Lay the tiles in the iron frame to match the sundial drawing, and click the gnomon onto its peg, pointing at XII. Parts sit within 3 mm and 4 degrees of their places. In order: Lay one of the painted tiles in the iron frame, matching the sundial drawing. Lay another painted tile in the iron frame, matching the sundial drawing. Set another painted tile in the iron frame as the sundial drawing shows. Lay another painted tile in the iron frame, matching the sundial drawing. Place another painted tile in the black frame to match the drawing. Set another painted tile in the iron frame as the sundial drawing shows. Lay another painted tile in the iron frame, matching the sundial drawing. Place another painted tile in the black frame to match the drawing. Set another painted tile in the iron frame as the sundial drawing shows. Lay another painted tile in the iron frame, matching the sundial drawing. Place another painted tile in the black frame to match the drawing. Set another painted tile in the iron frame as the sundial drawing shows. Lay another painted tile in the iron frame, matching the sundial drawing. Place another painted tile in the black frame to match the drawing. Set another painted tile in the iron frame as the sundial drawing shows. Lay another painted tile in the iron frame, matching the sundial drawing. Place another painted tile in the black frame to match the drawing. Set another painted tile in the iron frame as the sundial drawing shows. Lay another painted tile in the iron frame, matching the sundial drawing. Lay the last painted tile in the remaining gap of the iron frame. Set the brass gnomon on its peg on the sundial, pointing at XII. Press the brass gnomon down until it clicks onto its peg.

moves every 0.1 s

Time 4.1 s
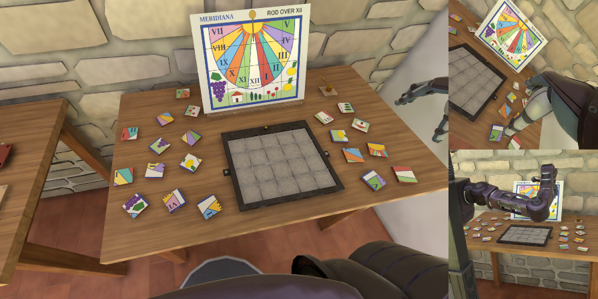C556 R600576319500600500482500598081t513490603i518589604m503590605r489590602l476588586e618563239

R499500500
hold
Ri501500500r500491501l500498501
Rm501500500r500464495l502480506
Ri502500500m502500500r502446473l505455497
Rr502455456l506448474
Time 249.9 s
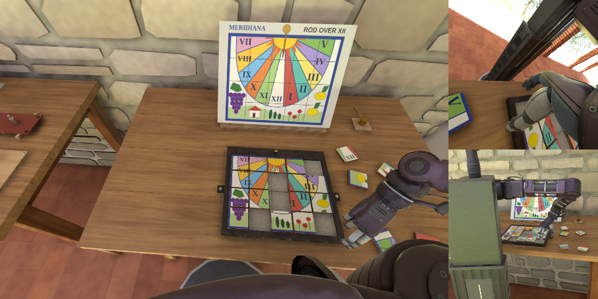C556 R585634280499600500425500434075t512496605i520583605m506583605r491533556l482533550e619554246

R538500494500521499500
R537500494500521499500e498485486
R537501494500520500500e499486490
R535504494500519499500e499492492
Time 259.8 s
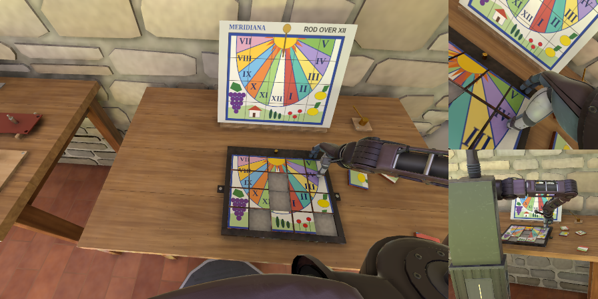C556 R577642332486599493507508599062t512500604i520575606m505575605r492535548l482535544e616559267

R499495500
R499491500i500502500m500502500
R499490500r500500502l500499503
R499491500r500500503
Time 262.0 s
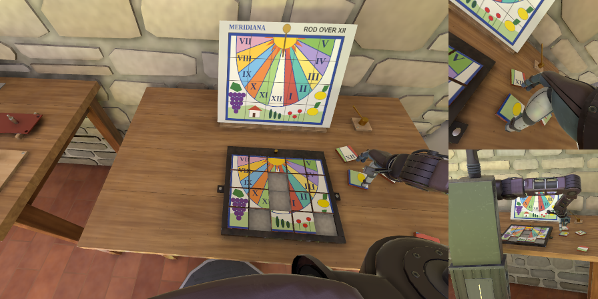C556 R608637322500600500529500596074t512496604i520583606m505583605r492534555l482533550e619550250

R506506498500502500500
hold
hold
R499500500
hold
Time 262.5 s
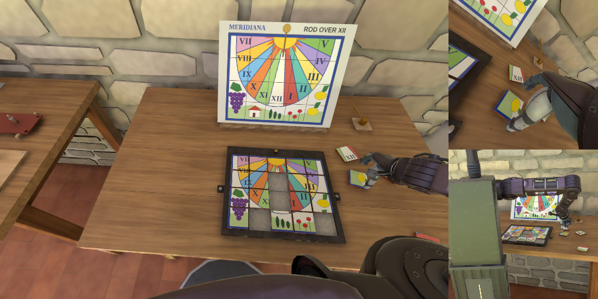C556 R610639321500600500531500595074t512496604i520583606m505583605r492534555l482533550e619550250

hold
R499508501t500505500i500496500m500495500
R499516501501500499500
R498520501m500495500
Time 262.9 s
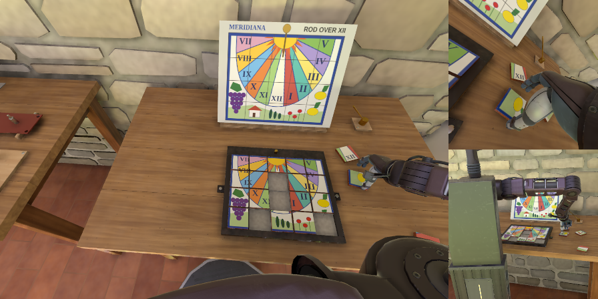C556 R610642321500600500531500595068t512499605i520580606m505579605r492534555l482533550e619552252

R499517500t500504500i500497499m500495500
R499512500t500505500i500497500m500495500
R499507500i500496500m500495500
R499504500t500505500i500495500m500495500
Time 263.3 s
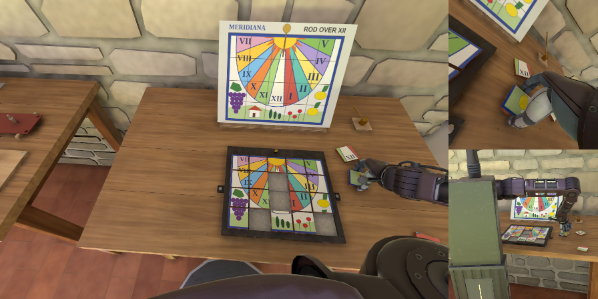C556 R610647321500600501531499595058t512504605i520576605m505574605r492534555l482533550e618554255

Rt500504500m500495500
Rt500504500i500496500m500495500
R499500500t500499500i500495500m500501500
Ri500495500m500501500
Rt500504500i500499500m500498500
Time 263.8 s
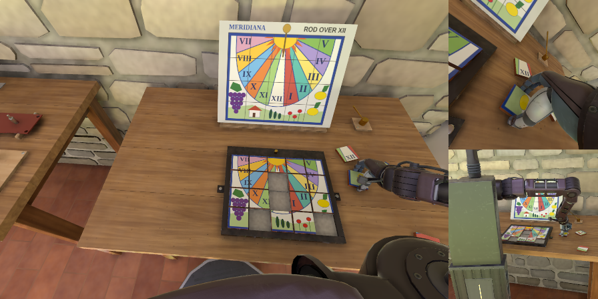C556 R610647321500600501531499595055t512504604i520570605m505572605r492534555l482533550e618554255

Rt501510500i500499500m500495500r500500499l500500499
Rt501515499i500497500m500493499r500500497l500500498
Ri499495500l501500498
Rt501514499i499494500m500493499l501500498
Ri499493500r500500498l501501498
Rr500500498
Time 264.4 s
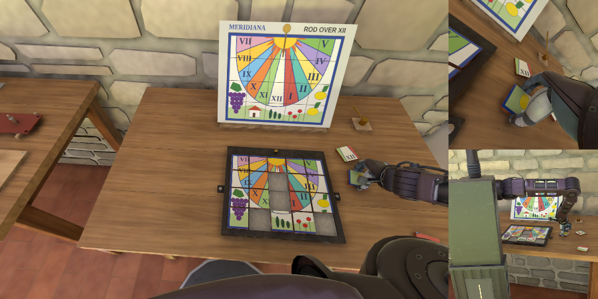C556 R610647321500600501531499595052t513507604i520571605m505571605r492534551l483534547e618554255

Rr500500498l500500498
R499495500t500511500i500494500r500500498l500500498
R499487500i500495500m500494499r500500498
R497476500500499500500t500510499r500500498l500500498
R495468500500496500500m500495499r499501498l500501498e502489479
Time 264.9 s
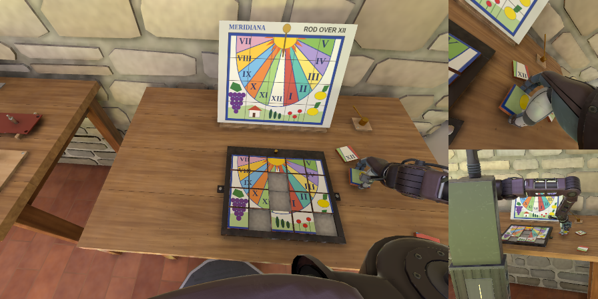C556 R610643321500600501531499595052t512506605i520571606m506571605r492534549l482534545e619552253

R491462500500493500500t500510499i500496499
R487459500499489500500t500509500i500496500
R482459499499485500500r500501500
R478462499499481500500
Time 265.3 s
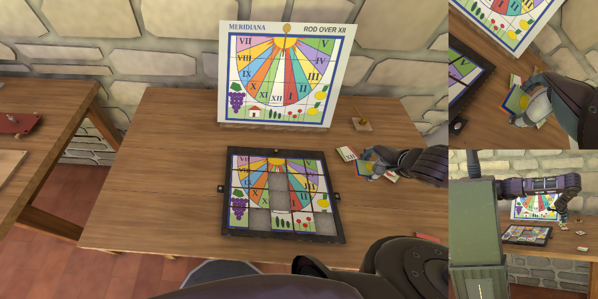C556 R606628321500600500518500598052t512506604i520571605m506571605r491535548l482535543e619546245

R476467499500480500500
R476473498500479500500r500501500
R477481496500479501500i499497500
R477489495500479501500m500496500
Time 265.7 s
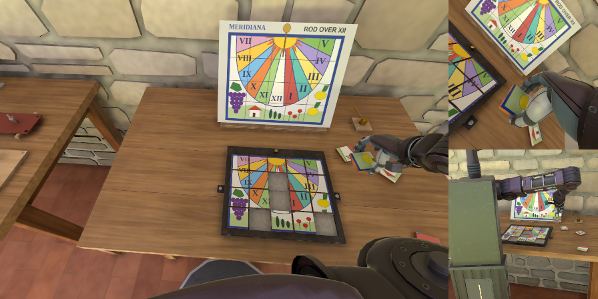C556 R597617320500600500491500600052t512506604i520571606m506571605r492536548l482535543e618538243

R477495493500479500500t501509500e498490503
R477498492500480500500
R478499490500480500500
R479500489500479500500
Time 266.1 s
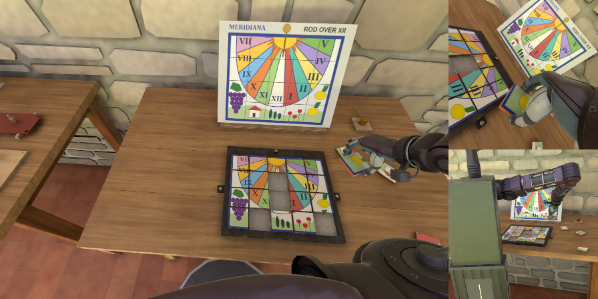C556 R590616318500600500468500595052t513506605i520571606m506571606r492536548l482535543e617535244

R480500488500479500500
R480501486500479500500
R481501484500479500500
R483500483500479500500
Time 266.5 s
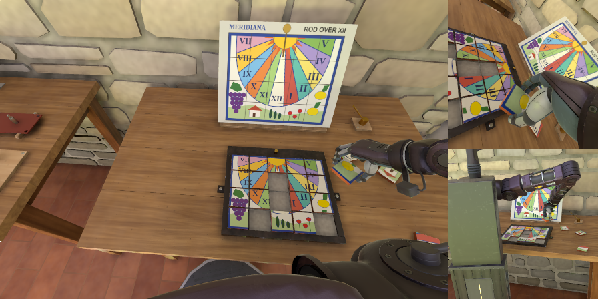C556 R582616312500600500441500581052t513506605i520571606m506571606r492536548l482535543e617534244

R484499482499479500500
R485499481499479500500
R487500480500479500500
R489500479500479501500
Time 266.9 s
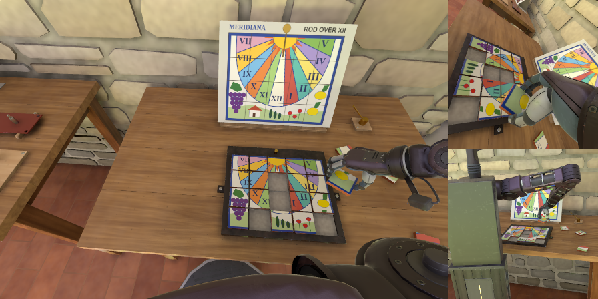C556 R577616305500600500421500562052t513506605i520571606m506571606r492536548l482535543e617536241

R491500479500479500500
R492501478500479500500
R493507478500479500500
R494515478499480500500
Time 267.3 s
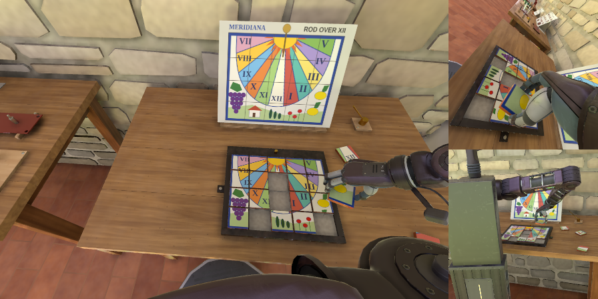C556 R574617297500600501407500538052t513506605i520571606m506571606r492536548l482535543e617538238

R495524479499480500500
R497532481500482500500t499508500i500496500m499495499l500500501
R498536485500485500500
R498536489500489499500
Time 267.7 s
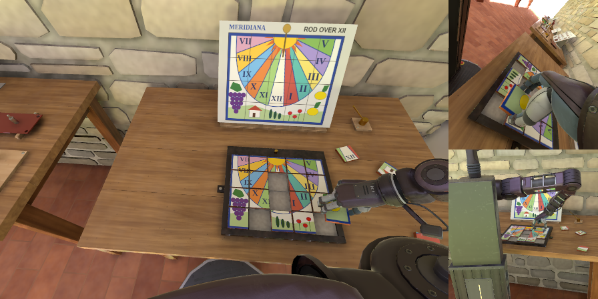C556 R573628289499600500401499515052t512506605i520571606m505571605r492536548l482535544e618543242

R499531492500493499500
R499523495
R499514498500499500500
hold
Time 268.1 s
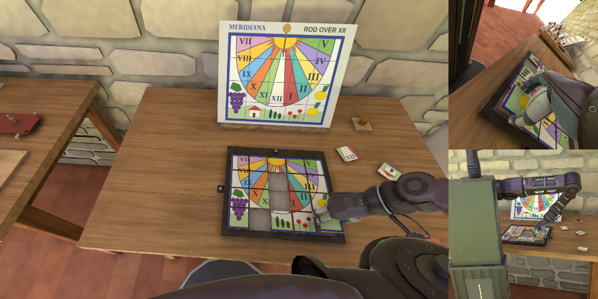C556 R573638287500600500400500508052t512506605i520571606m505571605r492536548l482535544e619547247

hold
hold
R498503499505500502500
R497507497510500505500
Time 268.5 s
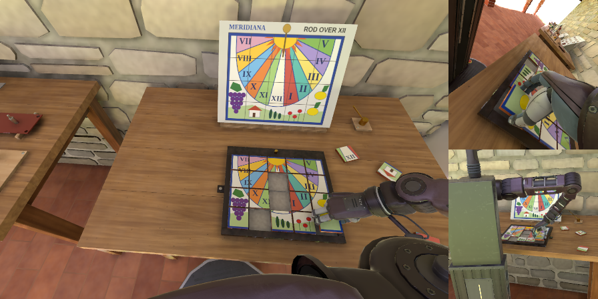C556 R573639287499600502400499508052t512506605i520571606m505571605r492536548l482535544e619547247

R498509497511500505500
R498508498508500504500
R499505499
R499503500
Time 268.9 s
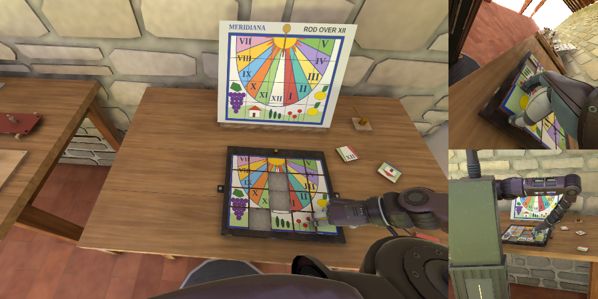C556 R572642286493599513401492508052t512506605i520571606m505571605r492536548l482535544e619549245

R500501500
R500500499
R500499498
hold
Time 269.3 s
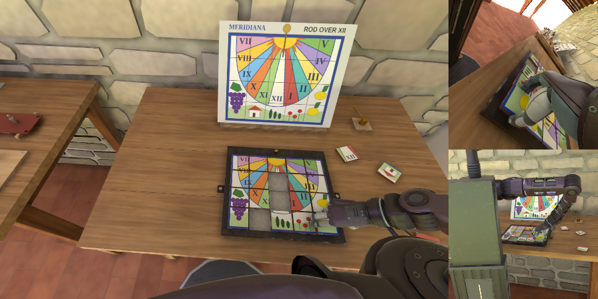C556 R573642286493599513401492508052t512506605i520571606m505571605r492536548l482535544e619549245

Rt501509500
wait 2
Rt500505500i500498500m500498500
Rt499500500i500499500m500499500
Rt500498500i500502500m500502500
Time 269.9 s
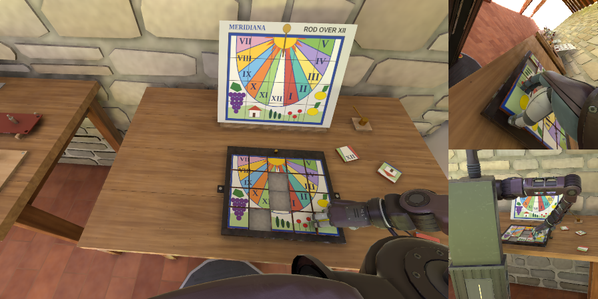C556 R573642286493599513401492508054t512505605i520571606m505571606r492536548l482535544e619549245

Rt500496500i500505500m500504500
Rt500496500m500505500
Rt500498500m500505500r500499501l500500501
Ri500502500r500498503l500500502
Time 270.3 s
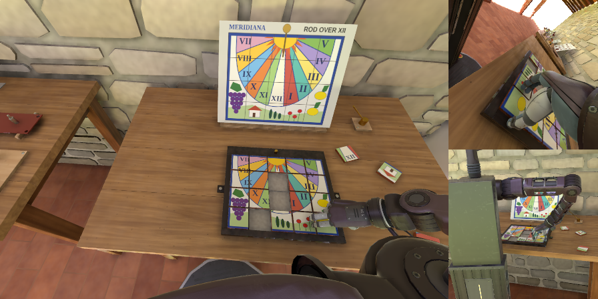C556 R573642286493599513401492508062t512501605i520576606m505576605r492536548l482535544e619549245

Rt501500500r500499502l500500503
R499497501r500498503l501499504
R499493501r500498503
R499490500l500499502
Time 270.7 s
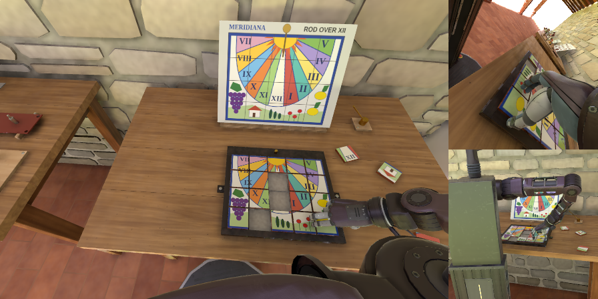C556 R573641286493599513401492508063t513502605i520577606m505577605r492533552l482534548e619549244

R499490500r500500502l500500501
R499493500l500500501
hold
Rr500500501
Rr500500501
hold
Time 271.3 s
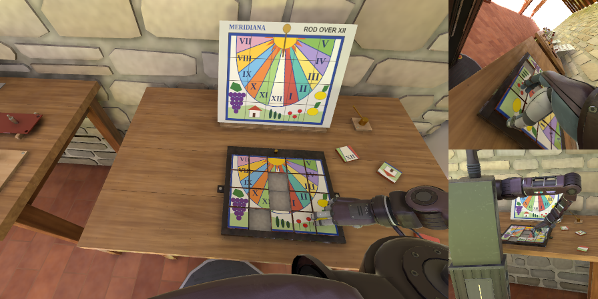C556 R573639286493599513401492508063t513502605i520577606m505577605r492533554l482533549e619547242

R499499501500501500500t500494500i500506500m500506500r500501501l500499501
R499496504499503499500
R499493508498505499500
R499490514496509498500
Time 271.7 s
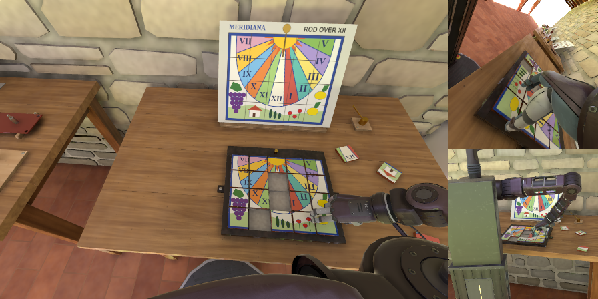C556 R573637288495599512401493512075t513496605i520583606m505583605r492534555l482532550e619546243

R499490521494513497500
R500491526493517497500
R501493529493519498500
R503495531494520499500
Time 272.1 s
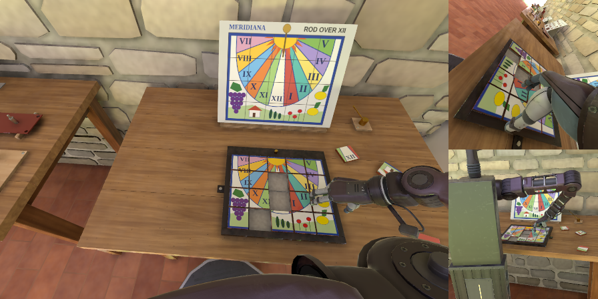C556 R574634297499600503406498534075t513496605i520583606m505583605r492534555l482532550e619545247

R503497531496521499500
R504499530498521499500
R505500529499521500500
R507500529500520500500
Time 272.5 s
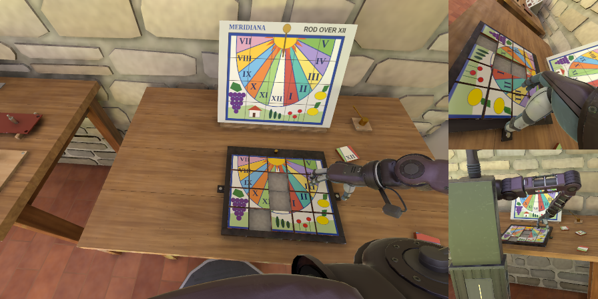C556 R576634308500600500419500558075t513496605i520583606m505583605r492534555l482532550e618546252

R508499529500521500500
R510499528500521499500
R511500527500521500500
R513500526501521500500
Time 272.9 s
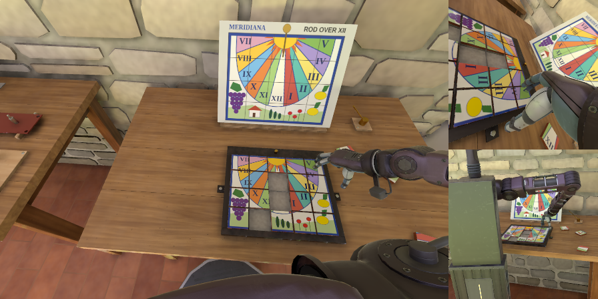C556 R581634319500600500437500578075t513496605i520583606m505583605r492534555l482532550e618547256

R514500525501521500500
R517499524500521500500
R519499522500521500500
R521499520500520500500
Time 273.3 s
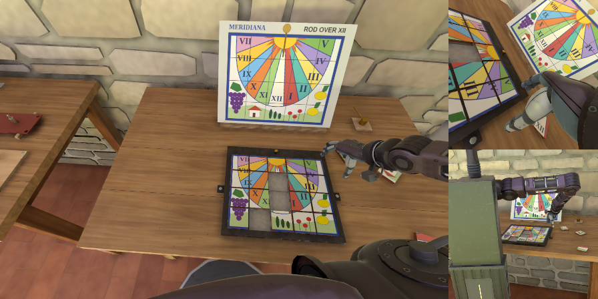C556 R588634328500600500461500592075t513496605i520583606m505583605r492534555l482532550e618549258

R523499517500520499500
R525499515500521499500
R526500512500521499500
R528500509501521500500
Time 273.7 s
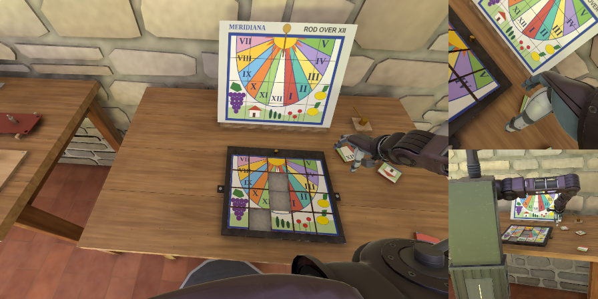C556 R598634333500600499487501599075t513496605i520583606m505583605r492534555l482532550e618550259

R528500507501521500500
R529499504500521500500
R528499502500521499500
R528499500500520499500
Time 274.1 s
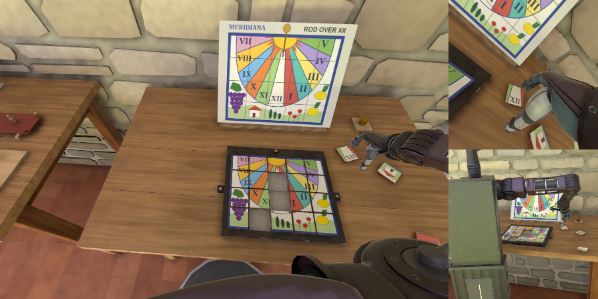C556 R609633335500600500514500599075t513496605i520583606m505583605r492534555l482532550e618550258

R529500499500520499500
R529500497500520500500
R529500495500521500500
R528499494500521500500
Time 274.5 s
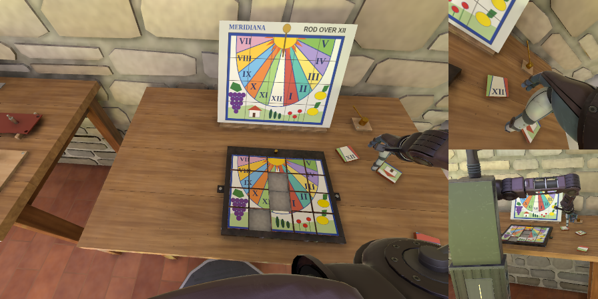C556 R620634333499600500540500592075t513496605i520583606m505583605r492534555l482532550e618550257

R528499493500521499500
R528500492500520499500
R527501491500520499500
R525503492500518500500
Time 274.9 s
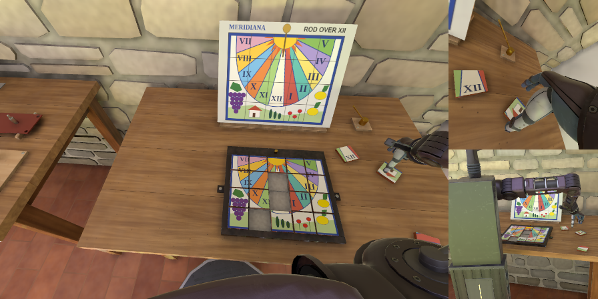C556 R631634330500600500563500578075t513496605i520583606m505583605r492534555l482532550e618550257

R521506493500516500500
R516509494500513500500
R511510495500509499500
R506509497500506499500
